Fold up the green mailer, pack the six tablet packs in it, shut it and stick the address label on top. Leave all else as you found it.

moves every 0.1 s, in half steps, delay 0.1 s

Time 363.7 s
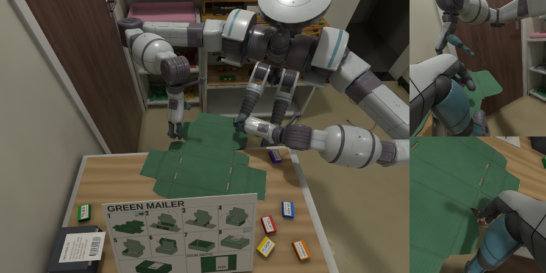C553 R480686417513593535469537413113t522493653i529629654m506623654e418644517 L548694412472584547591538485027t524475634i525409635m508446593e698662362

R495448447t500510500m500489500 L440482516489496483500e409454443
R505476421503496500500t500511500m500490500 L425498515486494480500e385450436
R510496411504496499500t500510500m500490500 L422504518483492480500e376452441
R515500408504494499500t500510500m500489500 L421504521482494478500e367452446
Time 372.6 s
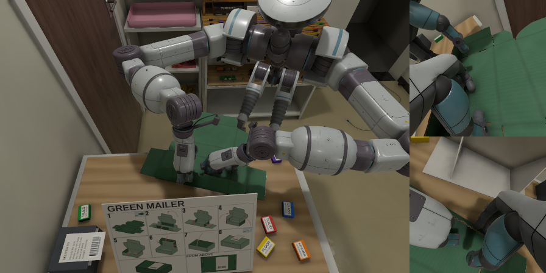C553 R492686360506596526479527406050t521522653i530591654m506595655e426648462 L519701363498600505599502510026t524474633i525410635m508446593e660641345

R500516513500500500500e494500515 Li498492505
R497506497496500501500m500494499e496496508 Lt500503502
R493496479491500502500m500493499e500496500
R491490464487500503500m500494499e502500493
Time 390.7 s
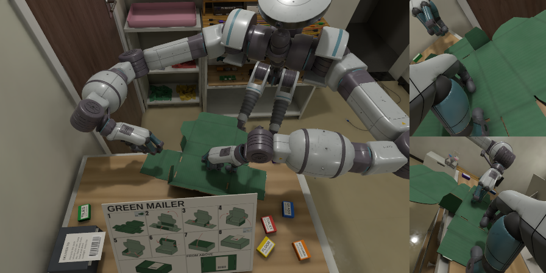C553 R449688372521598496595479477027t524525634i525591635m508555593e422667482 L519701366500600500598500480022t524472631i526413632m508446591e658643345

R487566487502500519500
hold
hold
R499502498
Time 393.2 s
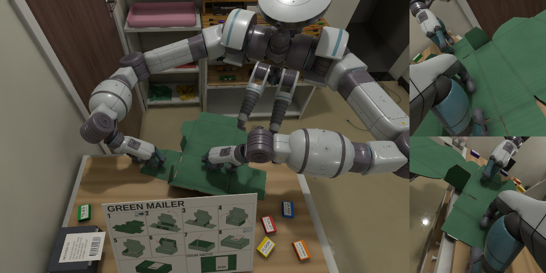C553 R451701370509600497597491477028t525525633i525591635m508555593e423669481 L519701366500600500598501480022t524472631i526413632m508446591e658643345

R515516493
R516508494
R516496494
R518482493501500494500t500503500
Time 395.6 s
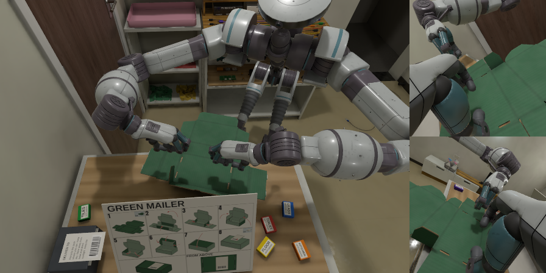C553 R480673367522597497595477480027t524525633i525591635m508555593e424664472 L523680357472596508592529475026t524474633i525409635m508446593e675648349

R569510495503496510500 L517476401510506531500
R566520498503498510500 L516486396510506531500
R557532500505498512500 L511492397510508531500
R543546498505496512500 L500510402510508531500e478580505
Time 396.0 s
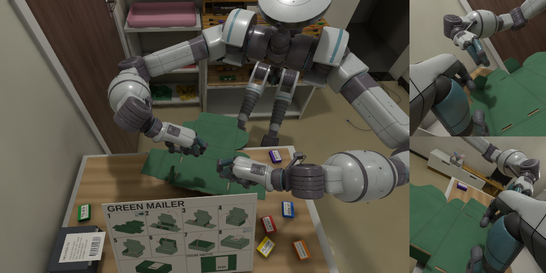C553 R493677366514599500597486482027t524525633i525591635m508555593e426664466 L526675338453587516582550473027t524474633i525409635m508446593e677661352

R529556497503496510500 L490526410509506529500e466576502
R514566499503496510500 L489524442507504521500
R508566501503496510500e505512493 L492512475
R504564502505496512500e505510493
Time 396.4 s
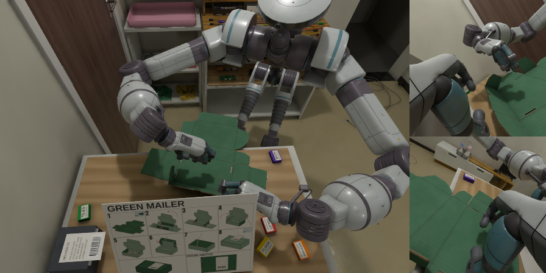C553 R497689366506600503599494484027t524525633i525591635m508555593e428667463 L524678325442578522573562473027t524474633i525409635m508446593e672672352

R503560500505498512500e505510493
R502542499
R499518498500500503500
hold
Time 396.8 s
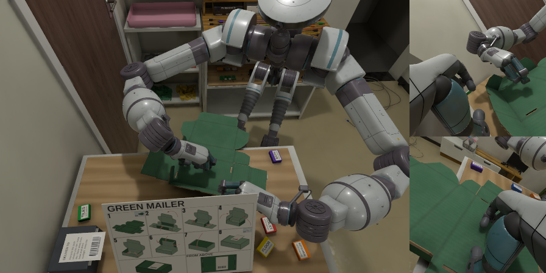C553 R497698366501600506599500485027t524525633i525591635m508555593e429669462 L524678325442579522574562473027t524474633i525409635m508446593e672672352

hold
hold
R500502500 L500500500
hold
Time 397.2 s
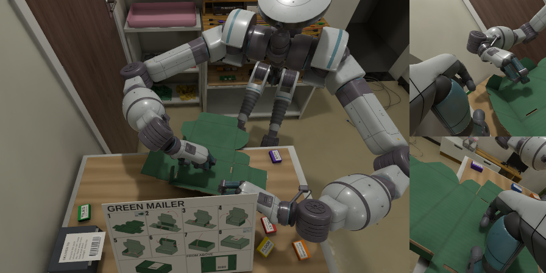C553 R497697366501600505599500485027t524525633i525591635m508555593e428669463 L524678326442579522574562473027t524474633i525409635m508446593e672672352

R501500502
hold
hold
hold
R509518511498504501500
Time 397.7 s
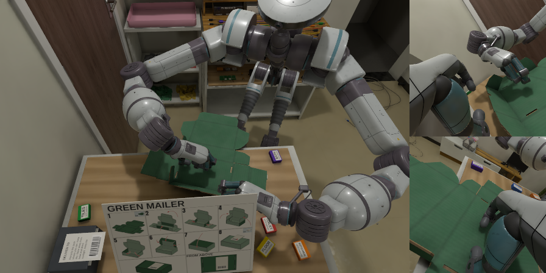C553 R497697366501600505599500485027t524525633i525591635m508555593e428669463 L524678326442579522574562473027t524474633i525409635m508446593e672672352

R515534519497508500500 L500504500
R512534518497508500500 L498522501
R505520506 L497542503
R501524502 L497558503
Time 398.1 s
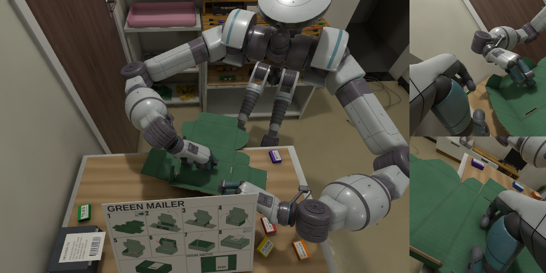C553 R499701369501600503598500481026t523526633i525590634m508555593e427671467 L523680326442579522574562472027t524474633i525409635m508446593e672675353

R500528500 L498556504e504520507
R500530500 L507536518500498500500
Ri499502503 L517514533
Rt501499502 L520502546
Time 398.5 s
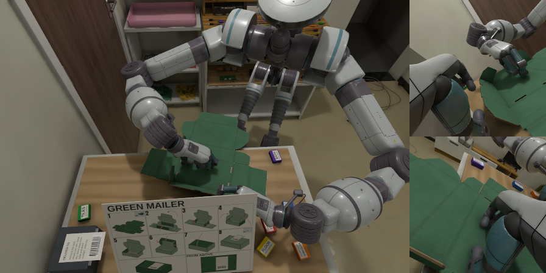C553 R499701369501600503598500481026t524526632i525590633m508555593e428671467 L524689329442579521574562473027t524474633i525409635m508446593e675677355

Ri499502504 L512502549
L502502550t500501500e525494508
Rt502499502i499503504 L495502551
Ri499503504 L487502547
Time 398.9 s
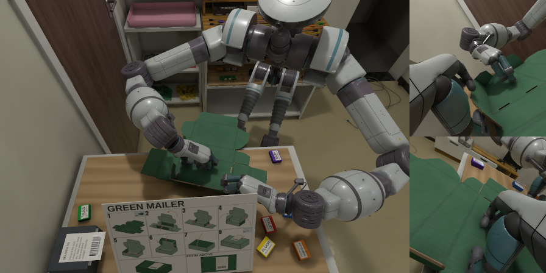C553 R499701369501600503598499481026t524525632i525590633m508555593e428671467 L527689339442579521574562473027t523475633i525409635m508446593e681677357

Rt502499503i499503505 L480504545
Ri499504505 L471502537t502500500
R498530501 L466502531
Ri499505504 L459502523e474492488
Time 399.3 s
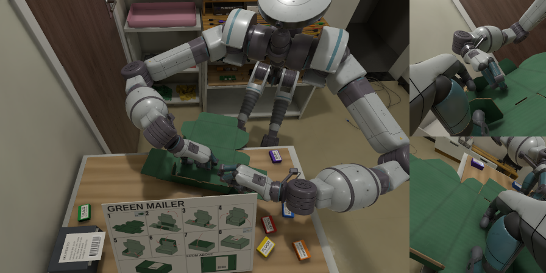C553 R499701369501600503598499481026t524525633i525589634m508555593e428671467 L523689348442579521574562473028t524475633i525409635m508446593e679677356

Ri499506504 L457504514
L454502504t500499501
L453504497
L453502487
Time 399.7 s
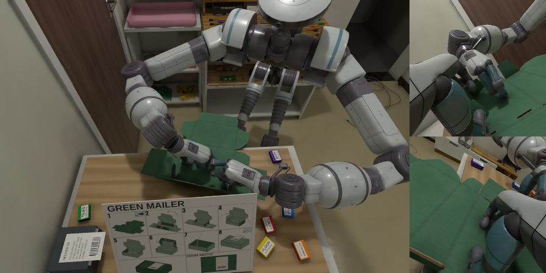C553 R499701369502600503598499481026t524526633i525590634m508555593e428671467 L515689351442579521574562473027t525475634i525409635m508446593e672677353

Ri498507504 L455502480
Ri498507505 L460504471
L469500469t499500499e467494488
L490484490e494482492
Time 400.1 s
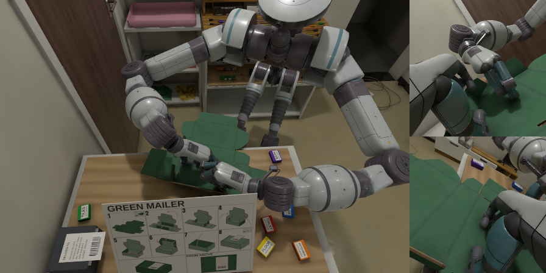C553 R499701369502600503598499481026t524526633i525590634m508555593e428671467 L506689347442579521574562473027t525475634i525409635m508446593e664677351

R500524500t503498502i498508505 L513466513
R500486500 L532456526t498500500
R498442504e495470494 L536452522t499500500
R493406516498502494500t500499500i499506502e488460510 L535450518500500500500
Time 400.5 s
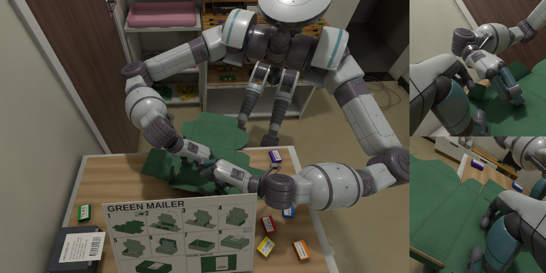C553 R499699369502600503598499481030t526524635i523596639m508555593e427669466 L509682349442579521574562473027t524475633i525409635m508446593e669672351

R481398537494504487500t498501499i501496497e479464543 L541450521
R463430569492504478500t498501498i501494496 L560470536499498496500
R451462595493506472500 L582492549498494491500e591462529
R444486608492506468500 L597510558497492490500e604456539
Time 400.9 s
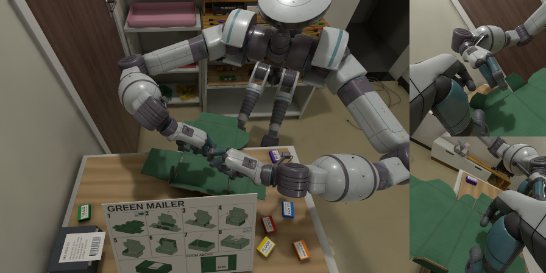C553 R495682378512599499597489479028t524525633i524593636m508555593e422665482 L520674355443580519575560474027t524475633i525409635m508446593e682665354

R445492610492506468500i500499499 L598512562498492491500
R445496610492506468500 L588528562500492490500
R447502609493506467500 L575550563498492488500
R454524605493506467500e510446663 L554574562498492488500e556486537
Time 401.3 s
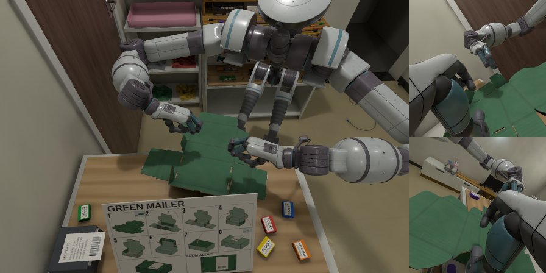C553 R485680399532594491591467476027t524525633i525591635m508555593e420661516 L538679367447583514581555478027t524475633i525409635m508446593e701659364

R467552595492506468500 L536582559500494490500e537494526
R483582576492506468500 L518558537499496493500e517494512
R495596556493506469500
R500570531496504480500
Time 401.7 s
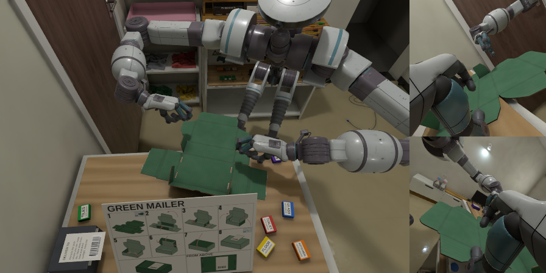C553 R481691416551584483581446475027t524525633i525591635m508555593e423651539 L545691376451586511584551481027t524475633i525409635m508446593e706658367

R500530510
hold
hold
hold
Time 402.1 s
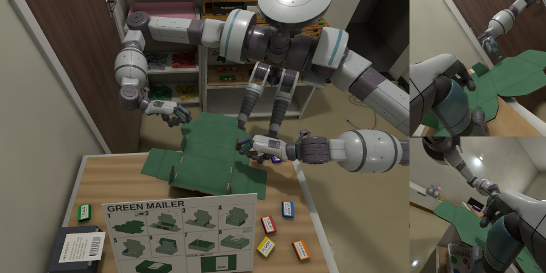C553 R481697419556581482577441475027t524525633i525591635m508555593e423651540 L545691376451587511584550481027t524475633i525409635m508446593e706658367

R498500501500500500500
R500502500
R504516499
R507532496500500497500
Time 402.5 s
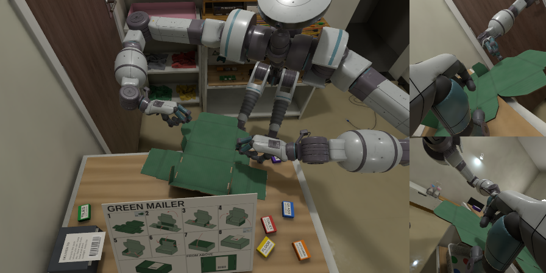C553 R481697419556581482577441475027t524525633i525591635m508555593e423651540 L545691376451587511584550481027t524475633i525409635m508446593e706658367

R509542495 L500502500
R512538493499500498500
R524524491
R538510489
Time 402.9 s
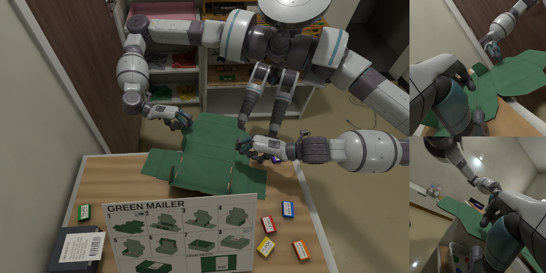C553 R483705418557580482576440475027t524525633i525591635m508555593e423655538 L545692376451587511584550481027t524475633i525409635m508446593e706658367

R546500490
R545496492
R529486494
R512474495
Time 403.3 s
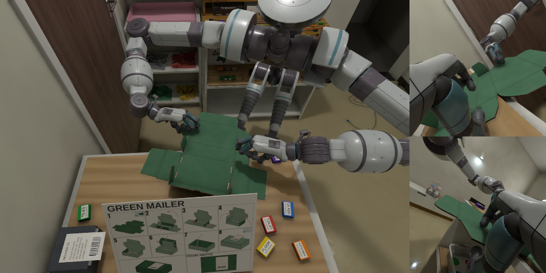C553 R492705416557580482576440475027t524525633i525591635m508555593e423657536 L545692376451587511584550481027t524475633i525409635m508446593e706658367

R500464497
R499458498
R499456498 L504506502501500504500
R499454498 L508512504503500510500
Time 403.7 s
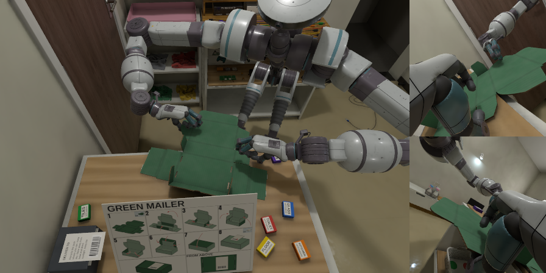C553 R492697415557580481576440475027t524525633i525591635m508555593e423655536 L545692376451587511584550481027t524475633i525409635m508446593e706658367

R499454496 L509516505503500513500
R500458497 L509514505502500512500
R500474497 L505508503501500507500
hold
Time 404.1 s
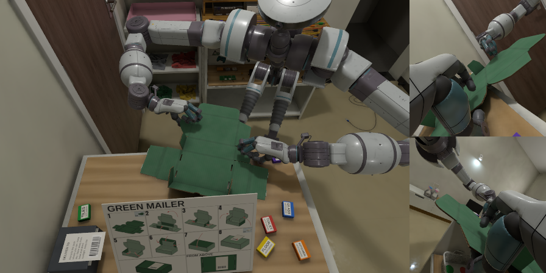C553 R492689415557580481576440475027t524525633i525591635m508555593e423654536 L547694377445582512580557482026t523474633i525409635m508446593e710662371

Lt501502500
hold
Rt500500501
Lt502502501
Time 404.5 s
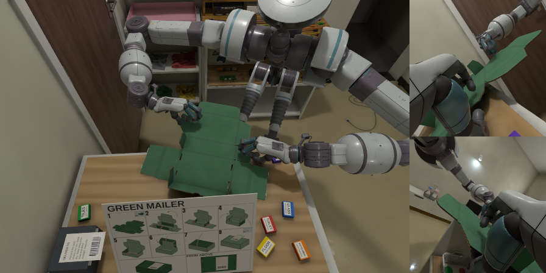C553 R492688415557580481576440475027t524525633i525591635m508555593e423654536 L547694377445582512580557481026t523474633i525409635m508446593e710662371

L500504500501500502500t502503501
R500498500
hold
hold
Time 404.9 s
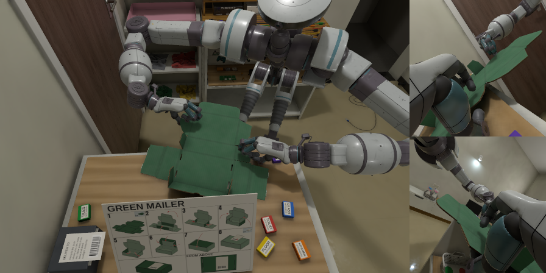C553 R492688415557580481576440475028t524525634i525591635m508555593e423654536 L547694377445582512580557481026t524474633i525409635m508446593e710662371

Rt499501499
Lt502504501
hold
L494506505500500497500
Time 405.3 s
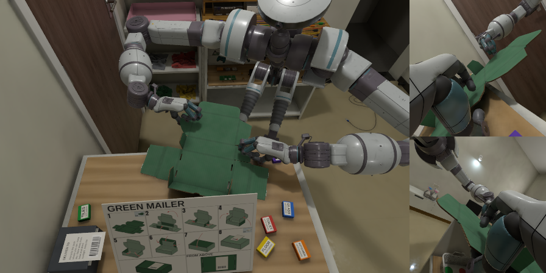C553 R492688415557580481576440475027t524526633i525591635m508555593e423654536 L546694377445582512580557481026t524474633i525409635m508446593e710662371

L484508506500500490500
L475508508498500488500
Rt501500499 L469508507e467484473
L469506507
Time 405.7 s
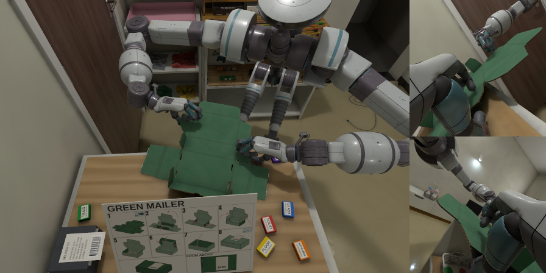C553 R492688415557580481576440475027t524526633i525591635m508555593e423654536 L543694377450586511584551480030t525478634i525409635m508446593e705659366

Rt501499500 L468504505t500499499
R500510500 L474504506t500498499
R498528501 Lt499498499
R500544503e500502500 L494504502t499498499
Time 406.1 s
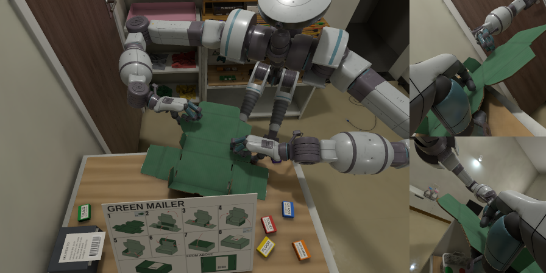C553 R492689415557580481576440475028t524525633i525591635m508555593e423655536 L539695378450586511584551480029t525477633i525409635m508446593e700658363

R500548503e500504497
R501548502e500508497 Lt499498500
R500548503e500510497
R479538507
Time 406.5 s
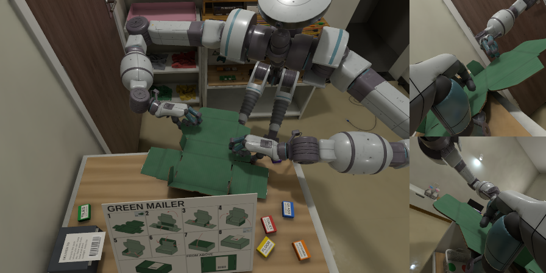C553 R493699415557580481576440475028t525525633i525591635m508555593e423656536 L539695379450586511584551481028t525475633i525409635m508446593e700658363

R442520514500500500500
R429484514
R451438504503500503500
R483404488505496512500
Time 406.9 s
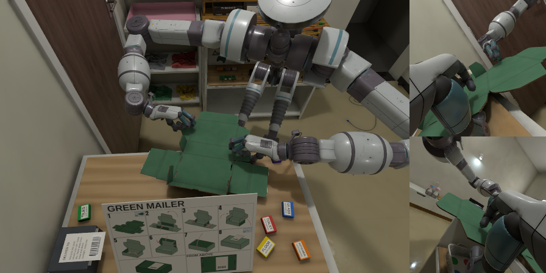C553 R483700418557580481576440475028t525525633i525591635m508555593e423652539 L538695379450586511584551481027t524475633i525409635m508446593e700659363

R497392477507494521500
R507406458509494526500
R517430432509494529500e483544400
R527458410509494529500e483552363
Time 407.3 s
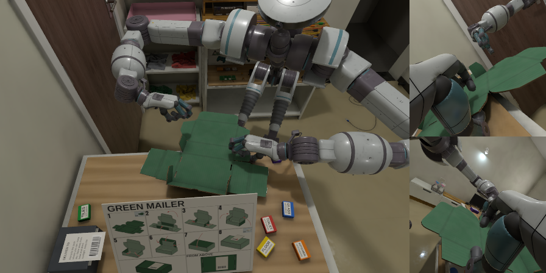C553 R482681412546588487585453475028t525525633i525591635m508555593e421657528 L538695379450586511584551481027t524474633i525409635m508446593e700659363

R533478398509494529500e489546346
R537492394510494528500e497536339
R537494394509494529500
R540504397509494529500 Lt499500500
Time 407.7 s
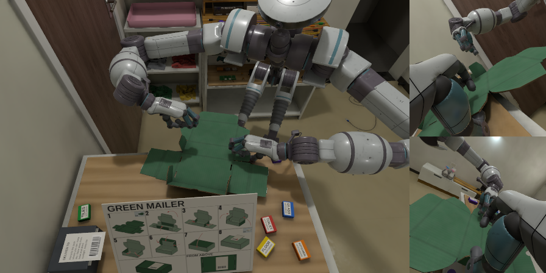C553 R487677392528596495593472477028t525525633i525591635m508555593e420664496 L538695379450586511584551481027t524474633i525409635m508446593e700659363

R542520403507494531500
R542548416507494531500
R540572436507494528500e526508409
R534584456505496522500e521514441
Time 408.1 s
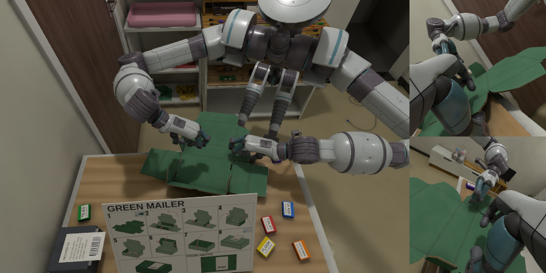C553 R494682374508600502598493480028t525525633i525591635m508555593e425666470 L538695379450586511584551481026t524474633i525409635m508446593e700658363

R527580473e516522469 Lt499501500
R516564484e508524491
R508546494
R502530499 Lt499501500
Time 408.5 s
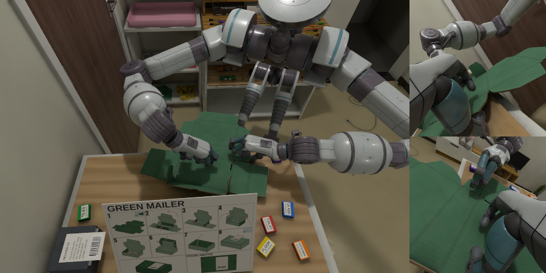C553 R499696369501600504598500481028t525525633i525591635m508555593e427669466 L538695379450586511584551481027t524474633i525409635m508446593e700658363

R500526500
R498528501 Lt499501500
R500530500
R500524500
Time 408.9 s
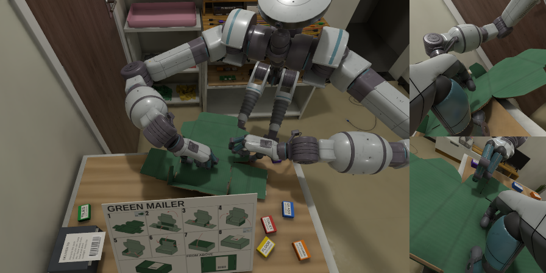C553 R499701369501600503598500481028t525525633i525591634m508555593e428672467 L538695379450586511584551481027t524474633i525409635m508446593e700659363

hold
Rt500502500i500499501m500500499
Rt500505500i500496501m500499496 Lt500501500
Rt500506500i500495500
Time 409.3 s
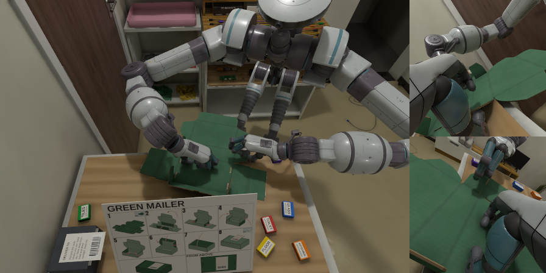C553 R499701369501600503598500481026t525526632i525591633m508555591e428672467 L538695379450586511584551481027t524474633i525409635m508446593e700659363

R497518500m501500496 L497502497
R497522500t500502501i500497501m501500496 L490494498500506500500t500502500
R498526501t500500501i500500502m500500496 L482484500500512500500
R500526500t500499501i500501502m500500496 L474476500501516502500t500501500
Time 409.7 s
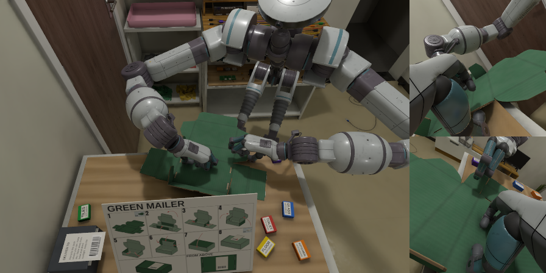C553 R499702369501600503598500481021t524529631i525587632m509554586e428672467 L537693379450586513583551478029t524476633i525409635m508446593e698659362

L471474503501518502500
Rt500498502i500502503m500501500 L468476503500512500500t500499500
Ri499503503m500500502 L464478504
R498526501m500500503 L460482505t500498499e460484476
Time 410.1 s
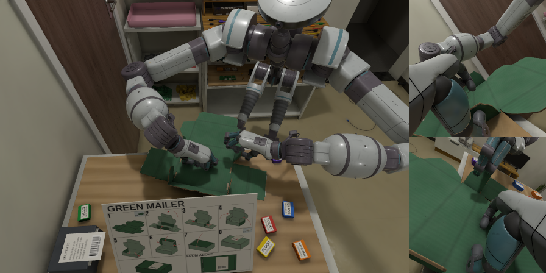C553 R499702369500600503598500481022t525528631i526587632m509555585e428672467 L531688380451586517581552471029t524476634i525409635m508446593e691661358

Rm500500504 L457490507e458488477
Rt500498502 L457500507e459492479
Rm500500503 L458506506t500499500e456496482
Rt500497502 L458514506e459500482
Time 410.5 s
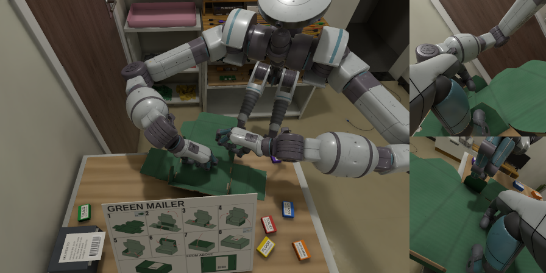C553 R499702369500600503598500481022t524528631i525587632m509555589e428672467 L523687382452586517581551471027t524475633i525409635m508446593e682659353

Rm500500502 L463520505e464500485
L468526505
L474526503
L480528501
